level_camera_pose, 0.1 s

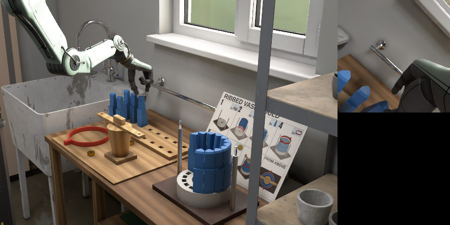R -121 610 1913, 10 99 -3, 77 -6 63, 22, tips 20 28 148, 20 85 150, 8 52 89, -13 48 79. Camera 814, 0 35 94, 100 0 0
R470652728510599497577494563022t500500500i500500500m500500500r500500500

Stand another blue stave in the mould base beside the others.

R470656728510599497577494563021t500501500i500498500r500501500
